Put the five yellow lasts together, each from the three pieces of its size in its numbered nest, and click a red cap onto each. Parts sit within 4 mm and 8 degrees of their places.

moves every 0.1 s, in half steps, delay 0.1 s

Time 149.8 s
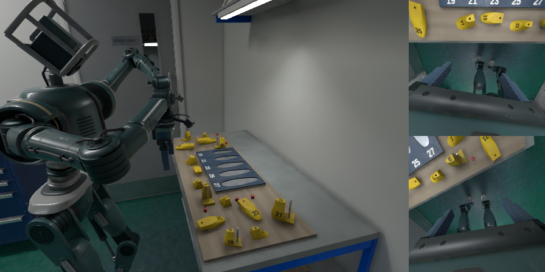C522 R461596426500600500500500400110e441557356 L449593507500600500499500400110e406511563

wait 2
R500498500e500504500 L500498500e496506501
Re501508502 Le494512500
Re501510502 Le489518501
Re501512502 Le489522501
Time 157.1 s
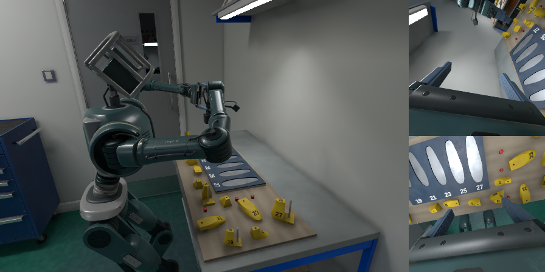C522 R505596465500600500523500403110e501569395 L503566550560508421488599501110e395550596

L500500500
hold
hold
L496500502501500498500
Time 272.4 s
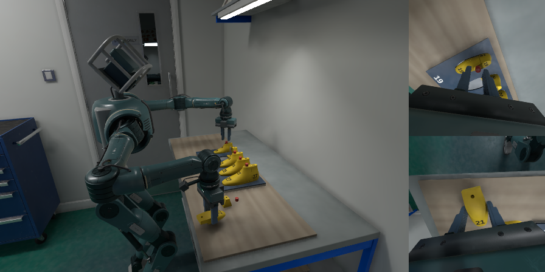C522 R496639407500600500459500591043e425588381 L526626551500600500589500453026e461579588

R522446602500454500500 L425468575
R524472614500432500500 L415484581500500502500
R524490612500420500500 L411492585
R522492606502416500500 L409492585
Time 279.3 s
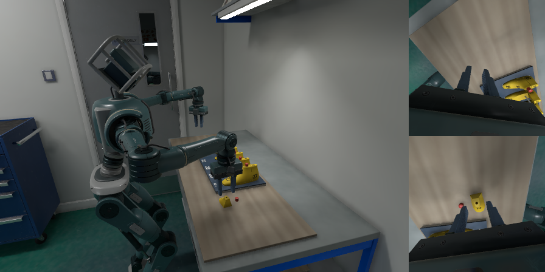C522 R512635432499600501404500470042e452578387 L488618587500600500589500454026e430578631

hold
R500518502
R500536502
R502540500
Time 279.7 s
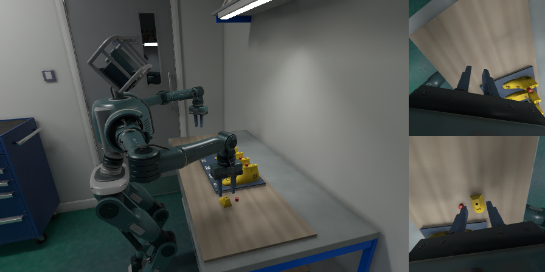C522 R512637432499600500405499470042e452578387 L488618587500600500589500454026e430578631

R502532500500502500471
R500518500
hold
hold
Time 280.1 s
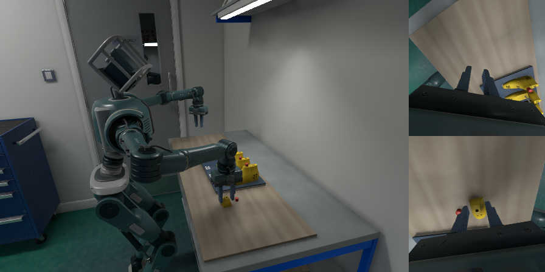C522 R512643432499600500404499471037e453578387 L488618587500600500589500454026e430578631

hold
hold
R500494500
R500472502
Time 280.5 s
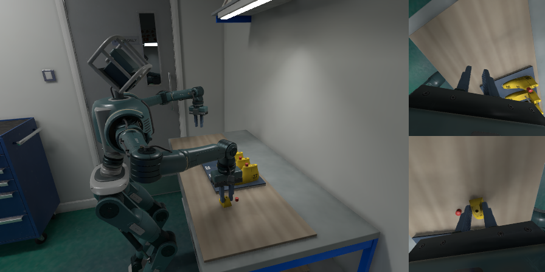C522 R512643432499600500404499471024e453578387 L488618587500600500589500453026e430578631

R502448510500498500500
R507426536500492500500
R511418566500482500500e542470525
R518434598500466500500e567460539
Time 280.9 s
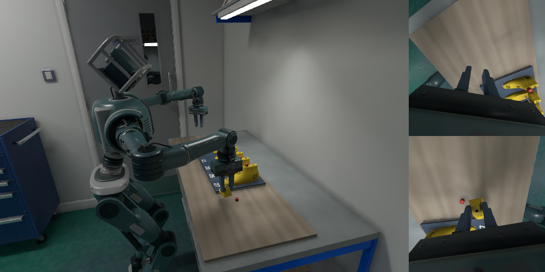C522 R513631437499600501406500467024e454577388 L488618587500600500589500453026e430578631

R522460616500452500500e581458555
R522478626500440500500e585458569
R522480628502436500500
R520478628502436500500
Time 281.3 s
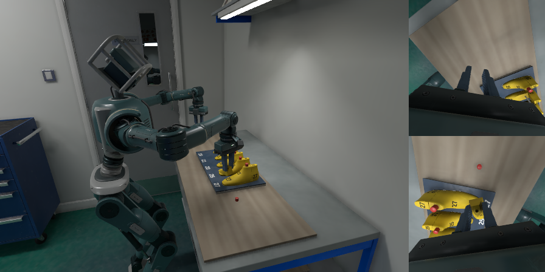C522 R517623461499600500424499435024e470568399 L488618587500600500589500453026e430578631

R520478628502434500500
R522478628500434498500
R520478628500434500500
R520478626502436500500e548480609
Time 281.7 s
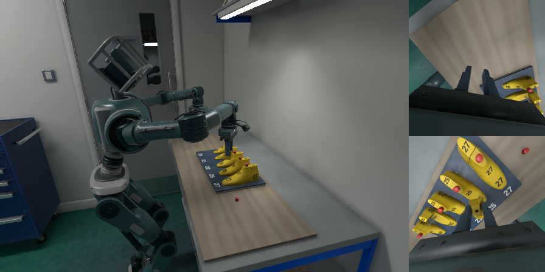C522 R522618488499600500463499407024e486563418 L488618587500600500589500454026e430578631

R522480626502436500500
R522480626500440498500
R520484624500448498500
R518504608502464498500
